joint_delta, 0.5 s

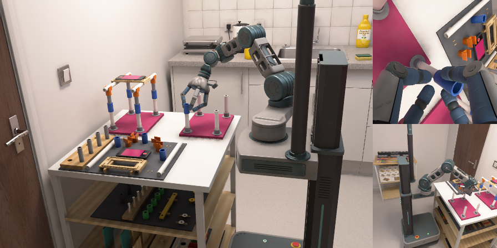R joints 102 -64 36 91 -54 44 -10, 458 -236 938, 29 51 -81, 91 12 41, 29, tips 0 -20 153, 26 0 157, 0 28 157, -14 0 151. Torso joints 575. Base. Camera -64 1465 1578, 28 -88 -38, -96 -29 -6

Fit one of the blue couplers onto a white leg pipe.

R500498501501504500498544t500475504i521500501m500519500r469500506 B500500500
